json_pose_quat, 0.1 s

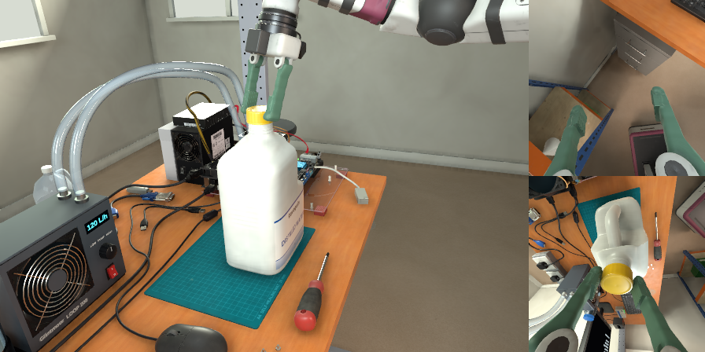R 422 -637 288, 30 10 -95, -31 95 0, 46. L 581 210 239, 44 0 -90, 10 -99 5, 100. Camera 652 -16 470, -31 -85 -42, -93 37 -5
{"right": {"position": [0.422, -0.637, 0.288], "rotation": [0.157, -0.157, 0.975, 0.025], "gripper": 0.046}, "left": {"position": [0.581, 0.210, 0.239], "rotation": [0.012, 0.973, 0.053, 0.223], "gripper": 0.100}}

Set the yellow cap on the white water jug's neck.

{"right": {"position": [0.423, -0.637, 0.286], "gripper": 0.034}}
